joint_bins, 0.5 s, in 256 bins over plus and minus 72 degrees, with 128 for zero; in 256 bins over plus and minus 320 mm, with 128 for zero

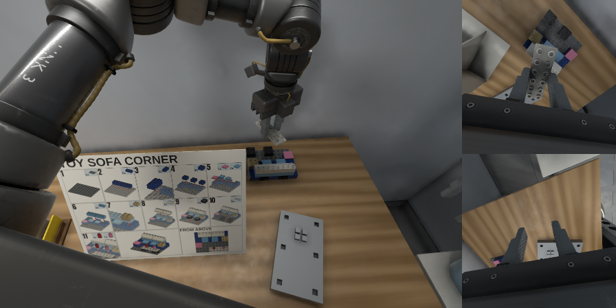R joints 126 53 -123 127 -75 15 57, 419 -359 242, 0 0 -100, -97 -22 0, 42. L joints 110 -1 -113 80 -70 24 36, 552 24 222, 0 0 -100, 71 -71 0, 31. Torso joints 716. Base. Head 15 52. Camera 122 19 645, 60 16 -79, 26 -97 0

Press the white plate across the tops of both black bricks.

128 128 128 128 128 128 128 97 108 124 127 98 126 119 168 0 128 128 128 128 128 128
